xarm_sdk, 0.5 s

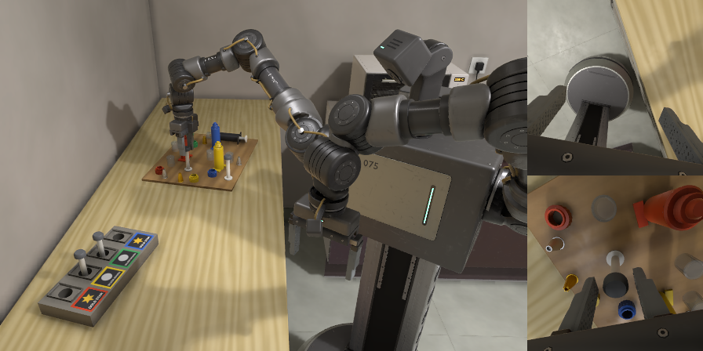R 21 -776 93, 0 0 -100, -98 -21 0, 42. L 385 -44 214, 0 0 -100, 0 -100 0, 110. Base. Camera 949 213 742, -71 -50 -49, -58 81 1
right.set_servo_cartesian([21.0, -775.6, 93.3, 179.8, 0.1, -77.9])
right.set_gripper_position(327)
left.set_servo_cartesian([384.5, -44.5, 213.9, -180.0, 0.0, 0.0])
left.set_gripper_position(850)
base.move(0.0, 0.0, 0.0)

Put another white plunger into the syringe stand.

right.set_servo_cartesian([20.6, -776.0, 93.4, 179.8, 0.1, -78.0])
right.set_gripper_position(3)
left.set_servo_cartesian([384.6, -44.6, 213.8, -180.0, 0.0, 0.0])
